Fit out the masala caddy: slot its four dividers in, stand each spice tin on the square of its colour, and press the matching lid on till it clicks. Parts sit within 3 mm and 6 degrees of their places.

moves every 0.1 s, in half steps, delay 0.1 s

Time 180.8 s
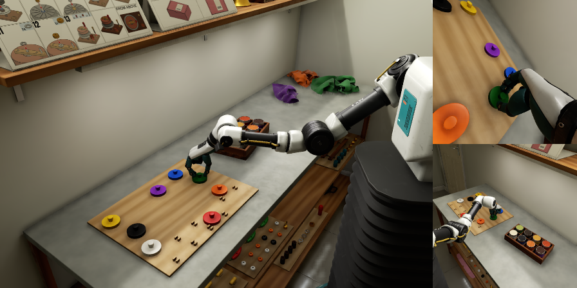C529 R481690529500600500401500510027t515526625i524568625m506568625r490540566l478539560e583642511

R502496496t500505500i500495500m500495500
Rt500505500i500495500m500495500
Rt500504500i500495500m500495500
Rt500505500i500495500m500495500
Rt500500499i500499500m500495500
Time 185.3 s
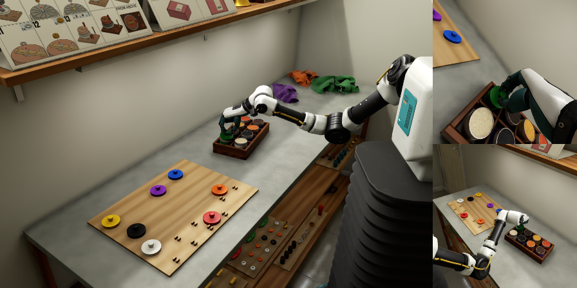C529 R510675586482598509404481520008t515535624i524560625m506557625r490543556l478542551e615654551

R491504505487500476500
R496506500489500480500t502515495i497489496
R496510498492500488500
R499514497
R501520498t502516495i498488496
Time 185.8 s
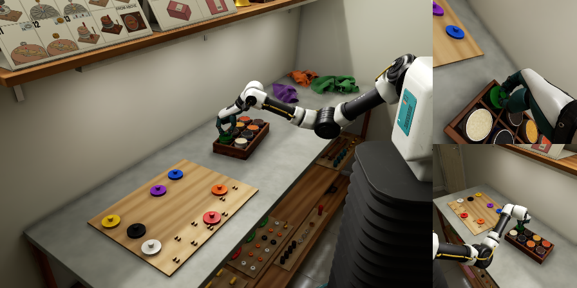C529 R508677586497600500402497521008t515535624i523560625m506556625r490543556l478542551e604648551

R501528498t503518494m500494498
R501534498t503520492i498487495m500494497
R501538498t502521492i498489496m500493496
hold
hold
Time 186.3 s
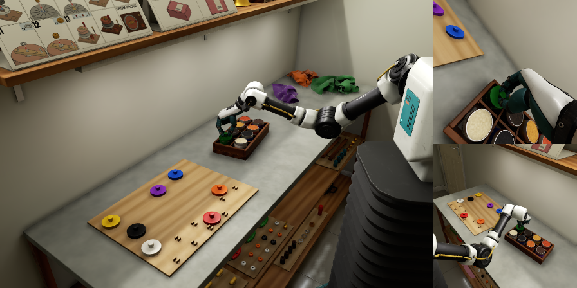C529 R508677586496600501402496521008t515535624i524560625m506556624r490543556l478542551e604648550

R502524496
R502510496
R501492498
R502476496
R502466496502500501500
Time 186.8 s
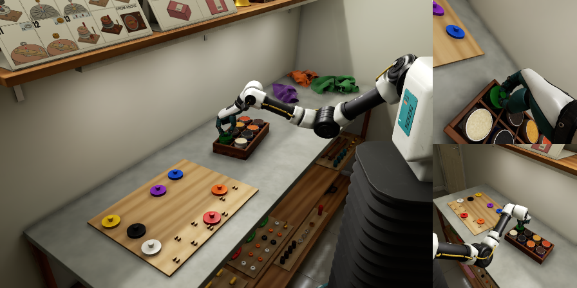C529 R508677587498600499402498521008t515535624i524560625m506556624r490543556l478542551e603647551

R502464496t502514495i499491497m500495498
R504474495
R503484497
Rt502517494i497491497m500494497
Rt502519494i497490497m500493497
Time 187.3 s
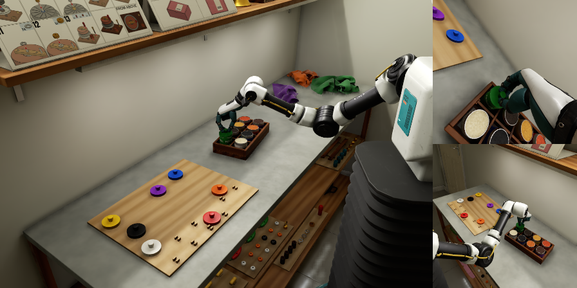C529 R508672586498600500402498521008t515535624i525560625m506556624r490543556l478542551e603647551

Rt502521492i497488496m500492496
hold
R502494496
Rt502520493
hold
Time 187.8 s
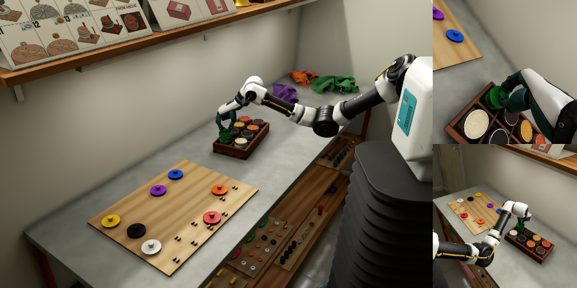C529 R508672586498600500402498521008t515536624i524561626m506556624r490543556l478542551e603647551

R501504498
R503518497
R503528497
R503524497
R503512499
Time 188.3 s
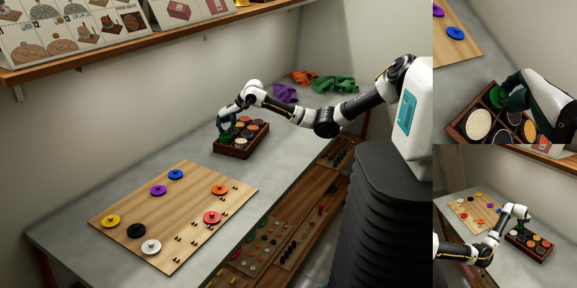C529 R508676586498600500402498521008t515536624i524561626m506556624r490543556l478542551e604648551

hold
R502500496
hold
hold
Rt501510497i499494498m499496498
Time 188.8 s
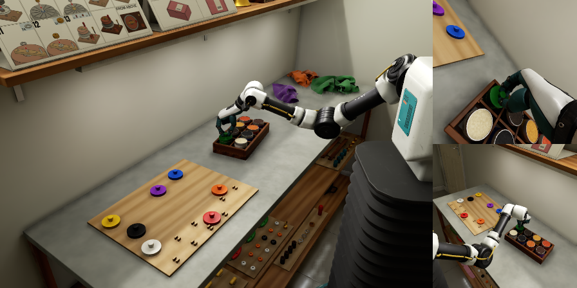C529 R508677586497600500402497521008t515536624i524561626m506556624r490543556l478542551e604648550

R503496499t500501500i500500501m500500501
R503492499t500498500i500502500m500502500
R503486497t500496500i500504500m501504500
R502464496t500491500i500508499m500510500r500499502l500499501
R499442487500496500500t500491500i499508499m500511500r500497503l501498505
R495442452500484500500t500494499i499503499m500507500r500498506l500499503
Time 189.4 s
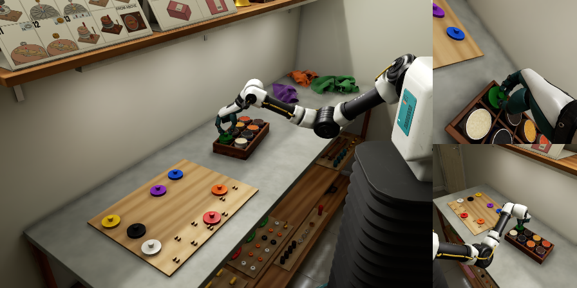C529 R508673586498600500402498521022t515529625i525567626m506564625r490542557l478541552e604648551

R491458413501472498500t500498500m500502500r500499504l501499505
R489478383501464498500l501499504
R489488374501460498500r500500502
R489496374500458500500r500500502l500499502
R489498374500458500500r500500502
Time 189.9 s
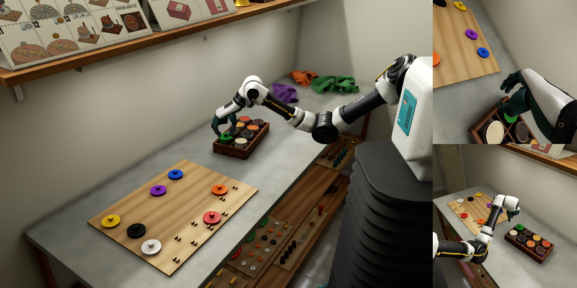C529 R506666564498600500400498496028t515525625i524569625m506568625r490540563l479539558e600649543

R489498374499458497500r500500502l500500501
R488496372499458497500r500500502
R487496373501458498500r500500502
R487498373500458500500
R488496376500460500500
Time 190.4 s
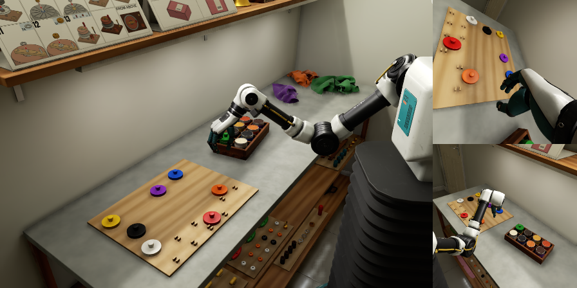C529 R503667534499600500407500462028t515525625i524569625m506568625r490540566l478539559e594651526

R490498377499460497500
R490496390499466497500
R493496413500472500500
R496496450500484500500
hold
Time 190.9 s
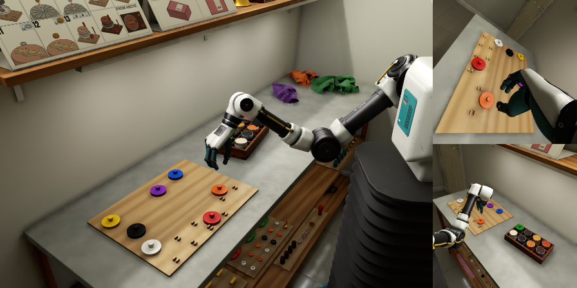C529 R501667510500600500422500438028t515525625i524569625m506568625r490540566l479539559e589648509

R502496496
hold
hold
R502498496
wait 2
R503498499
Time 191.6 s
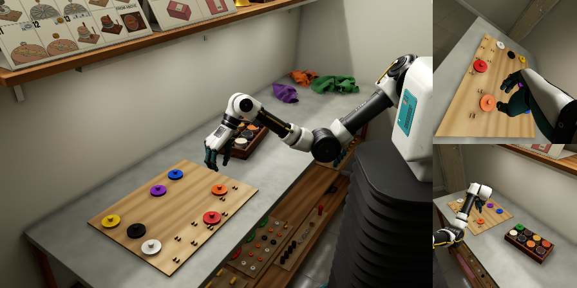C529 R501667508500600500422500437028t515525625i524569625m506568625r490540566l479539559e588647508

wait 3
R499516502
R498540504
R499574506
R500588504
R502584501
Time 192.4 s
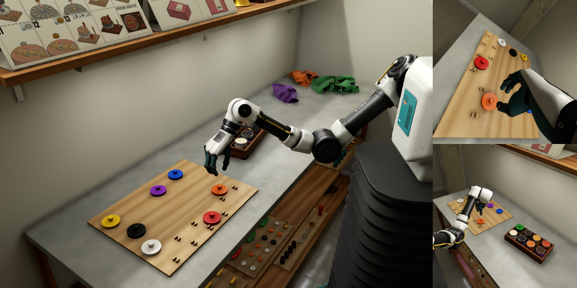C529 R500674509500600500422500437028t515525625i524569625m506568625r490540566l479539559e590649509

R501566498
R501542498
R503526499
hold
hold
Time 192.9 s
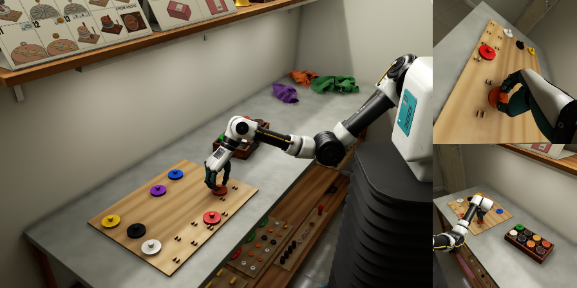C529 R500689510501600500422500437028t515525625i524569625m506568625r490540566l479539559e593652509

R501496498
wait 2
Rt500506500i500496501m500496501
R502496496
Rt500506500i500495500m500495500
Rt500505500i500493500m500494500
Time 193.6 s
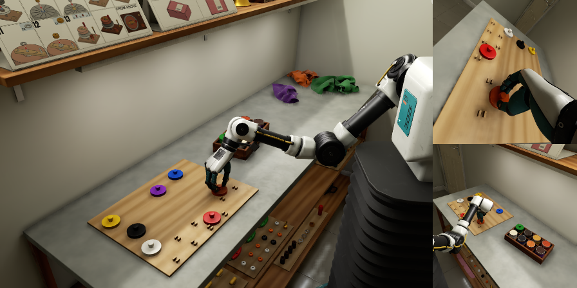C529 R500690510500600500422500437022t515529625i524566626m506565626r490540566l479539559e593652509

Rt500505500i500493500m500494500
Rt500505500i500494500m500494500
Rt500502499i500498499m500498499
Rt501510497i499495498m500496498r500500499l500500499
Rt502518494i498492497m499493496r500500497l501500497
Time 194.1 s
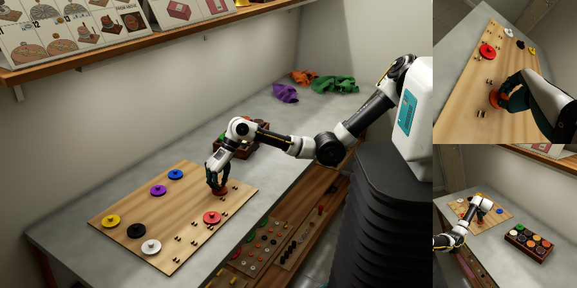C529 R500689510500600500422500437012t515532625i524559626m506559626r490540566l479539559e593652509

Rt502523491i498489496m499490495
R503482499r500500497
R503454499i498488496m500489495r500500497l501500498
R506422507t502520492l501500498
R511398520499504502500r500500497l500500498
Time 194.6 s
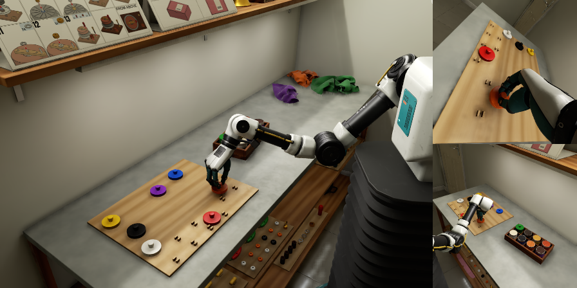C529 R500685510500600500422500437009t515535624i524559626m506559625r490540562l479539556e593652509

R520398548500510500500r500500497l500500498
R532418576500514500500
R542448600500518500500t502521492r500501498l500501498
R546474611500520500500
R548490616501522498500
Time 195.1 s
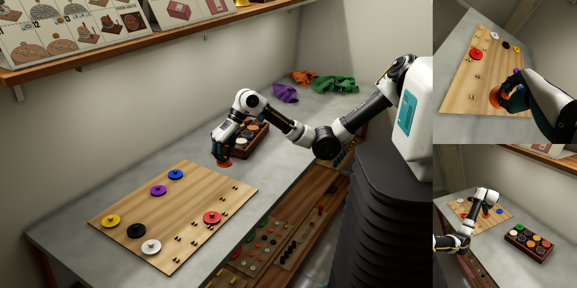C529 R506667526499600500417499445009t515535624i524559626m507559625r490540558l479540553e593651519

R548496616501522498500r499501498l500501499
R547496615500520500500
R548496616500520500500
R547496615500522500500r500502499l500501499
R549496614500522500500
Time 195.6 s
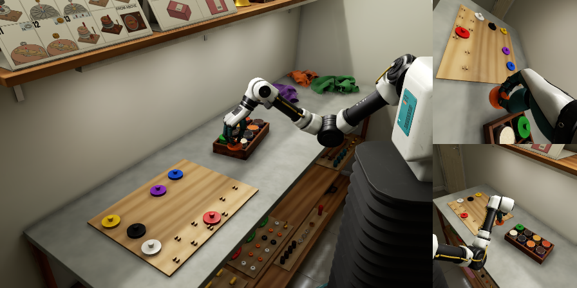C529 R517667554500600500408500460009t515535624i524559626m507559625r490542556l478541551e605653543

R548496616500522500500
R548496616500522500500
R548498618500522500500
R548496618500522500500
R547496615502520501500
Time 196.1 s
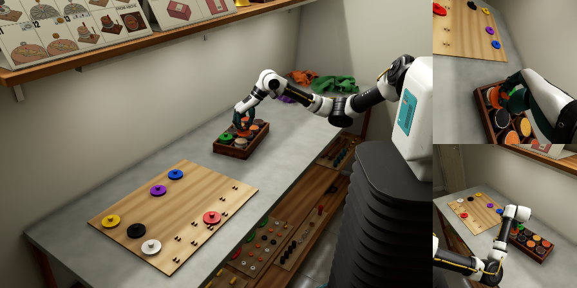C529 R528667582500600500403500477009t515535624i524559626m507559625r490543556l478542551e622645567

R547496615502520501500
R544496606502520501500
R538496590500518500500
R527496561500512500500
R515496531
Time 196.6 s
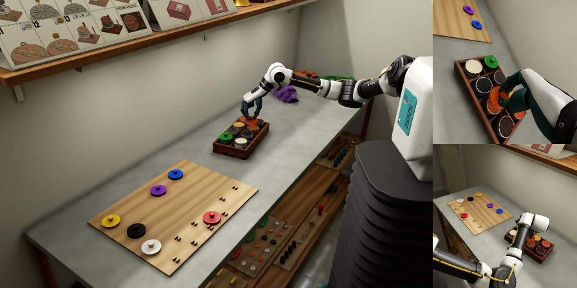C529 R538667607500600500400500493009t515535624i524559626m507559625r490543556l478542551e635632581

hold
hold
hold
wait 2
R502498496
hold
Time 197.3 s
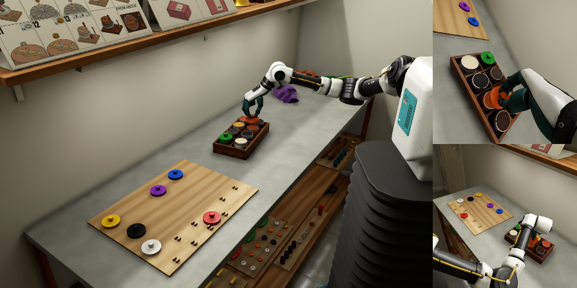C529 R539667610500600500400500494009t515535624i524559626m507559625r490543556l478542551e636630583

hold
hold
R504502495505500504500
R507508490508500510500
R513514486515500516500
R515518482517500521500
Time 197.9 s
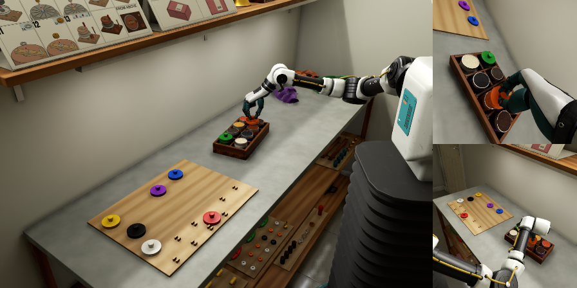C529 R539668609496600503400496494009t515535624i524559626m507559625r490543556l478542551e639629583

R515518482518500519500
R512514483512500517500
R505514489
R501516494
R495514502499500497500
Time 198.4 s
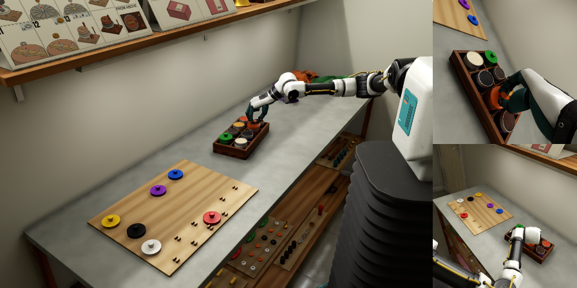C529 R541673607484598513401485494009t515535624i524559626m507559625r490543556l478542551e651625586

R493506506496500494500
R491502509488500488500
R491502509482500481500
R492504507480500480500
R493506501484500482500
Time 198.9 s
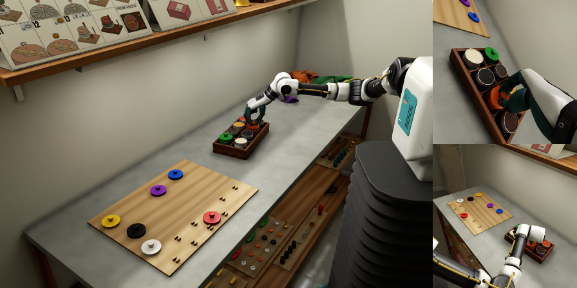C529 R540675609493600505400493494009t515535624i524559626m507559625r490543556l478542551e644631583

R498512499t503521492i497487495
R502516496
R503520497
R503528497
R503532499499500497500
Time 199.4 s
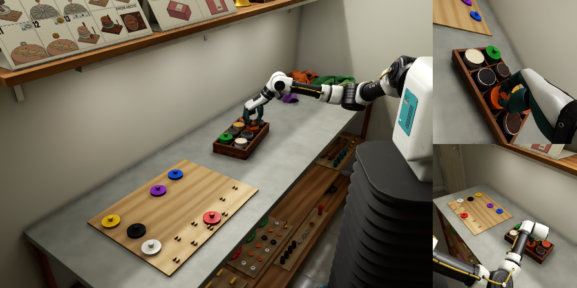C529 R539677608498600500400498494009t515535624i524558626m507558625r490543556l478542551e637634580

R503536499t502521492i498489496
hold
hold
R503524497
R503510497
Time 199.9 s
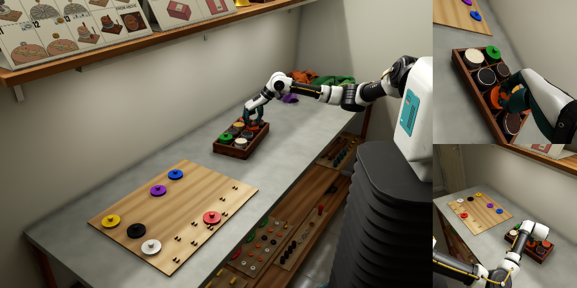C529 R539677609498600500400498494009t516534624i525558625m507558625r490543556l478542551e635635579

R503492497
R503476497
R504466495
R502464495
R502476495
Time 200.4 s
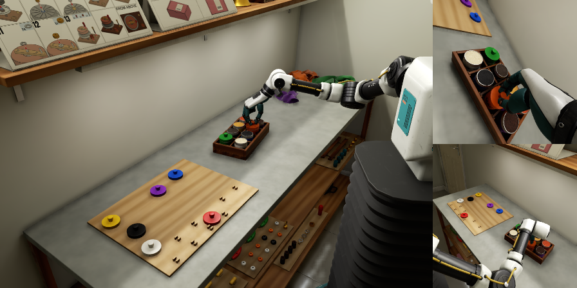C529 R539674609500600499400500494009t516534624i525558625m507558625r490543556l478542551e637633581

R502486496
R501490498
hold
hold
hold
R500512500
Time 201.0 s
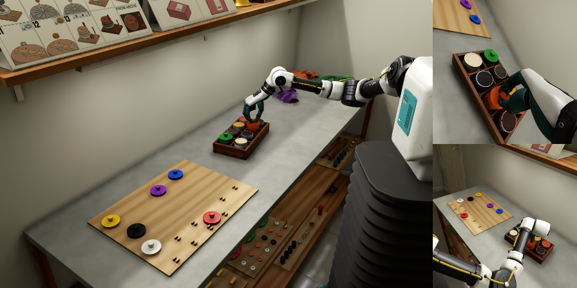C529 R539672609500600500400500494009t516534624i525558625m507558625r490543556l478542551e638631582

R500526500
R500530500
R501518498
R501506498
R502500496
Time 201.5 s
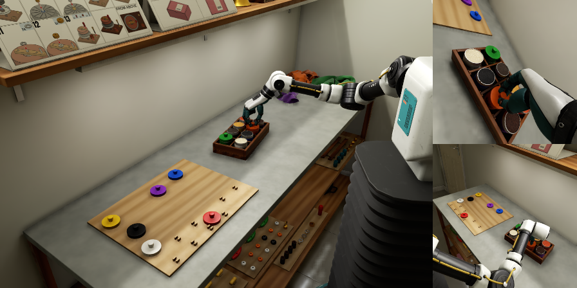C529 R539677609500600500400500495009t516534624i525558625m507558625r490543556l478542551e637634580

hold
hold
hold
Rt502516495i498492497m499492497
R501496498t501506499i499497499m500497499
R501492498t500499500i500501500m500501500
